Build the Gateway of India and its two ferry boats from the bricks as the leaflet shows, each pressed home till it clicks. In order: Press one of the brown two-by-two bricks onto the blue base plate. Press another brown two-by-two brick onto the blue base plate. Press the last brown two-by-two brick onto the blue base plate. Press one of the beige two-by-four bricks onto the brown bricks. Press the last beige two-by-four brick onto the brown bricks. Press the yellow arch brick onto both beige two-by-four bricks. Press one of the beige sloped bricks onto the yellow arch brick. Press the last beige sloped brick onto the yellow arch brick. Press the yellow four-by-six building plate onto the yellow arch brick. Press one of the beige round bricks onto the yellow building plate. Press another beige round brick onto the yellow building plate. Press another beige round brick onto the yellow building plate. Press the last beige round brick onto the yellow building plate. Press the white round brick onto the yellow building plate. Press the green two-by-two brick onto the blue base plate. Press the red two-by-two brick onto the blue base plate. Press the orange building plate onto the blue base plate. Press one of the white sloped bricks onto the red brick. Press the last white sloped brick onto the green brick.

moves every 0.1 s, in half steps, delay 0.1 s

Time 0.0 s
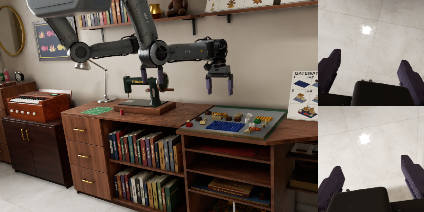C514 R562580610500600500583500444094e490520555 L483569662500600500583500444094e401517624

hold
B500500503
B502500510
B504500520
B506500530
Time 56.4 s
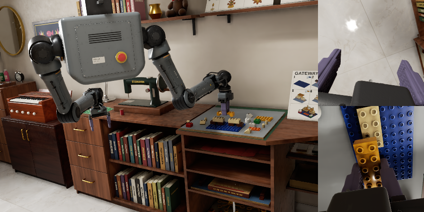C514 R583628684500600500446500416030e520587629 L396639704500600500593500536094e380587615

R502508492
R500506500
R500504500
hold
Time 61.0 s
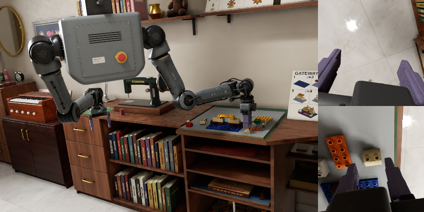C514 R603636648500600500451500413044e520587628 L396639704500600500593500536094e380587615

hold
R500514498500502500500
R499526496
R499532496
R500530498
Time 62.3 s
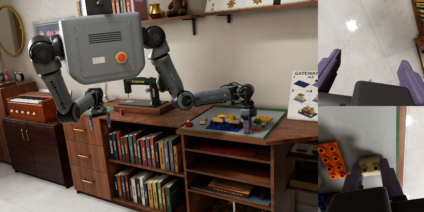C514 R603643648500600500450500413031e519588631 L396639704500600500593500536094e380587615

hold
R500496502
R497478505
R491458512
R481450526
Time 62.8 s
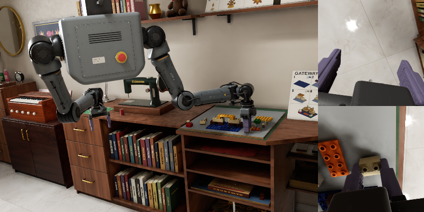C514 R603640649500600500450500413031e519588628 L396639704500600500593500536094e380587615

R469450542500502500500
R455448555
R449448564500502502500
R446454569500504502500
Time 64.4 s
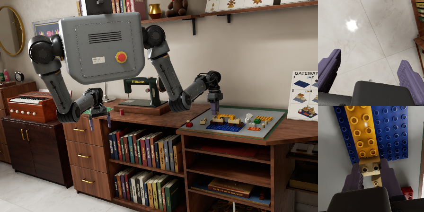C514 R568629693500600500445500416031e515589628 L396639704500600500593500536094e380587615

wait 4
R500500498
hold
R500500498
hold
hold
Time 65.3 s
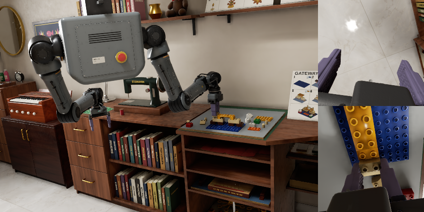C514 R569629692500600500445500416031e515589628 L396639704500600500593500536094e380587615

R500504498
R502506499
R500508500
R500508500
R500510500
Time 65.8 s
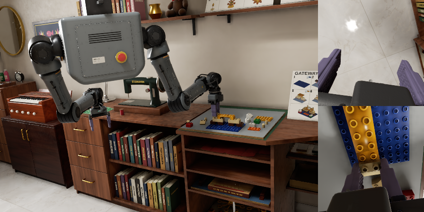C514 R569631692500600500445500416031e514589629 L396639704500600500593500536094e380586615

R500512500
R500516500
R500518500
R500516500
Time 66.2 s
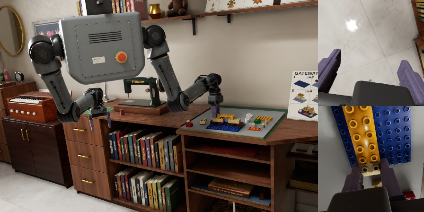C514 R569632692500600500446500416031e513590629 L396639704500600500593500536094e380586615

hold
hold
R500508500
R500502500500500500510
R500500500502500500508
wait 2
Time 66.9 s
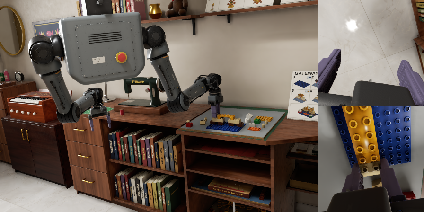C514 R569632692500600500446500416033e513590629 L396639704500600500593500536094e380587615

hold
hold
R500496500
R498478500500504500500
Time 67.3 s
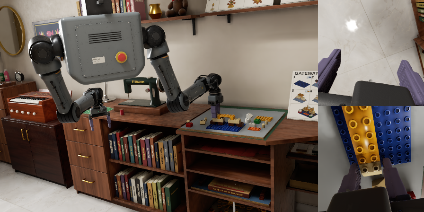C514 R569632692500600500445500416038e513590629 L396639704500600500593500536094e380587615

R496462501500510500506
R490468508500526500500
R481484512500544500500
R471494516500558500500
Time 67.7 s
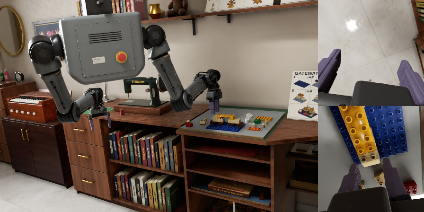C514 R567625694500600500430500429044e518588626 L396639704500600500593500536094e380587615

R467498516500568500500
R467500516500570500500e509498498
R467500516500570502500e504498501
R465500518500572502500e503498503
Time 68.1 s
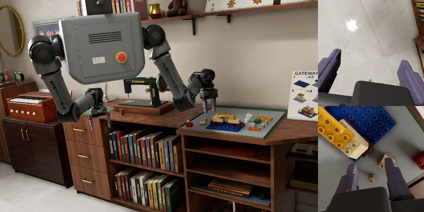C514 R559625697500600500403500474044e520587626 L396639704500600500593500536094e380587615

R468500519500570500500e500500502
R471502516500564500500e497502503
R474504514500556500500e497502503
R481514512500544500500e492504506
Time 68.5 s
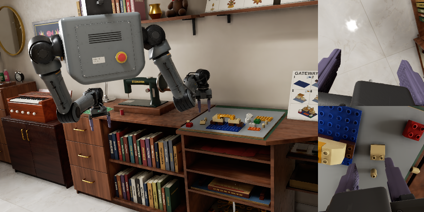C514 R552626701500600500403500523044e520587626 L396639704500600500593500536094e380587615

R488526507500530500500
R493540502500514500500
R498544500500504500500
R498534500
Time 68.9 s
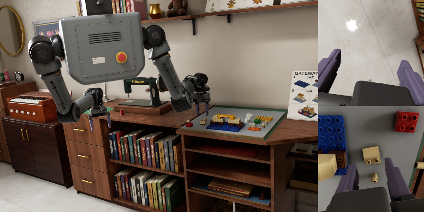C514 R551633702500600500407500537044e515589628 L396639704500600500593500536094e380587615

R500518500
R502508500
R502502500
hold
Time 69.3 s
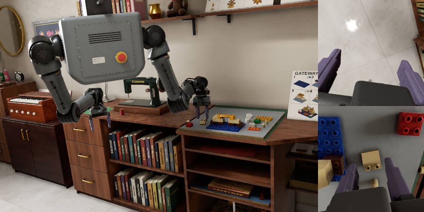C514 R551636702500600500407500537044e513590629 L396639704500600500593500536094e380587615

hold
R498514500500498500500
R498528500500494500500
R496532499
R498528500500500500460
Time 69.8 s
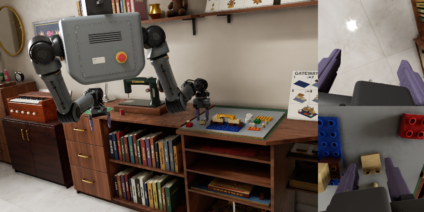C514 R550641702500600500406500534044e509591631 L396639704500600500593500536094e380587615

R500516500500500500460
R502504500500500498460
hold
R500500498500500500500
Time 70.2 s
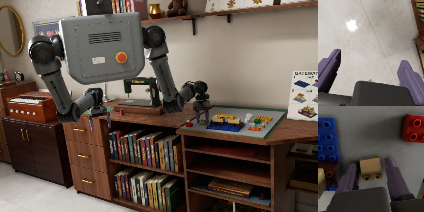C514 R551643702500600500406500535033e507591632 L396639704500600500593500536094e380587615

R498500500500500502467
R500496500
R500480500500500500500
R502460500
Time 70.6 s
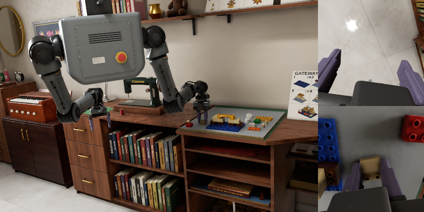C514 R550641702500600500406500535030e509591631 L396639704500600500593500536094e380587615

R507446498500496500500
R514442493500488500500
R525440484500478500500
R537442476500468500500e523492483
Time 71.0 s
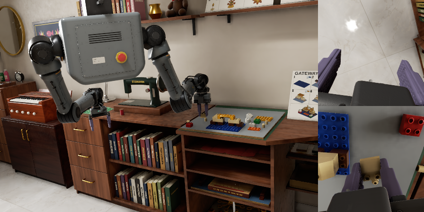C514 R553628700500600500403500526030e518588626 L396639704500600500593500536094e380587615

R558450467500454500500e496500491
R572464458500440502500e479508503
R580482452500434500500e479508511
R582496451500432500500
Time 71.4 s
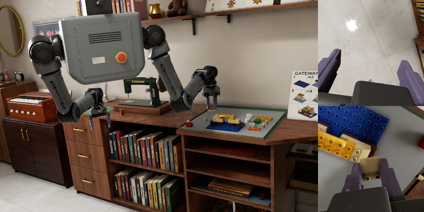C514 R569620691500600500401500483030e516589626 L396639704500600500593500536094e380587615

R582500451500430500500
R582500452500430498500
R580500454500434498500
R573504456499438498500
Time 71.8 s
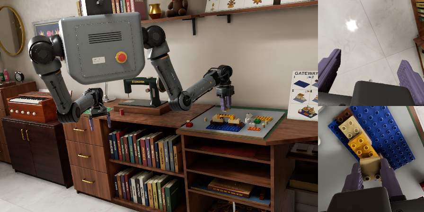C514 R587620680499600500423500436030e516589631 L396639704500600500593500536094e380587615

R558514467500450498500
R541524475500464500500
R522534487498480500500
R507538496
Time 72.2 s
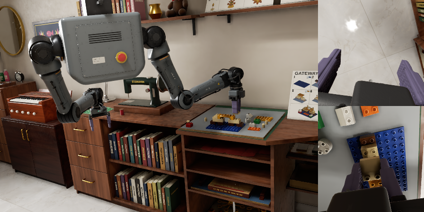C514 R596625674499600500445500417030e518588635 L396639704500600500593500536094e380587615

R500528498500498498500
R500514500
R500506500
hold
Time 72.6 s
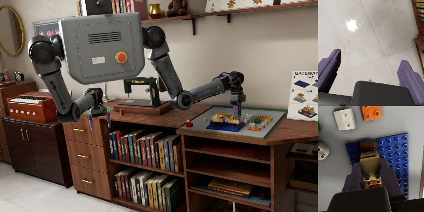C514 R596629674500600500446500416030e517588635 L396639704500600500593500536094e380587615

hold
hold
R500504502500502500500
R497506503
R497506503
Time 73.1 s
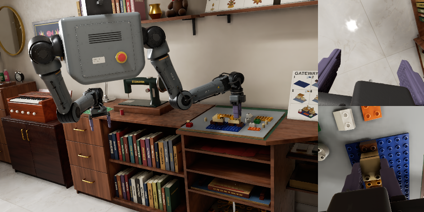C514 R596630674500600500445500416030e516588635 L396639704500600500593500536094e380587615

R498508501
R500510500
R500512500
R500516500
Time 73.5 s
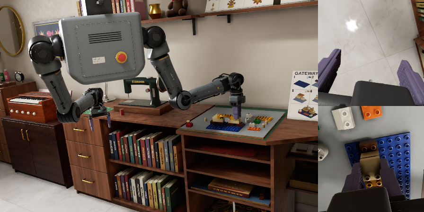C514 R596631675500600500445500416030e516588635 L396639704500600500593500536094e380587615

R500520500
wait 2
R500508500
R500502500500500500510
R500500500500500500508
hold
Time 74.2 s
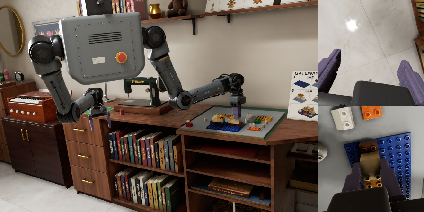C514 R596632675500600500445500416030e516588635 L396639704500600500593500536094e380587615

hold
hold
hold
R500496500
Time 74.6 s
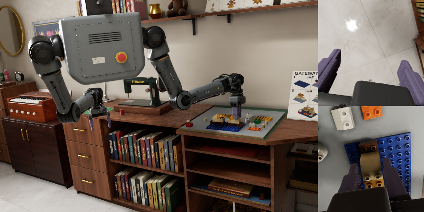C514 R596632675500600500445500416038e516588635 L396639704500600500593500536094e380587615

R502478500
R505460503500500500538
R520454511
R536454521
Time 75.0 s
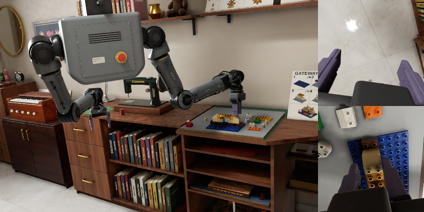C514 R598625676500600500445500416044e520587636 L396639704500600500593500536094e380587615

R556454533
R568454540500502500500
R574454543
R575454546
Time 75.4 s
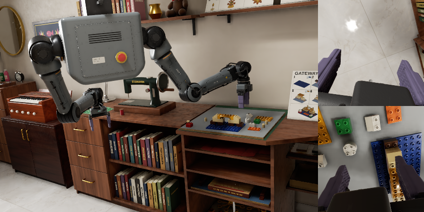C514 R612614684500600500444500417076e534578644 L396639704500600500593500536094e380587615

R575454546
R576454544
R574454543
R570458542500502498500
